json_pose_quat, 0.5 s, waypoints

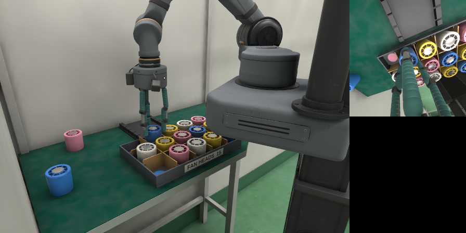R 380 60 83, 0 1 -100, -2 -100 -1, 56. Base. Camera -38 618 389, 48 -80 -36, -86 -51 -1
{"arm": {"position": [0.380, 0.060, 0.083], "rotation": [0.005, -1.000, 0.012, 0.000], "gripper": 0.056}, "base": [0.000, 0.000, 0.000]}

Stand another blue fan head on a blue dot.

{"arm": {"position": [0.380, 0.060, 0.064], "rotation": [0.007, -1.000, 0.012, -0.002], "gripper": 0.050}}
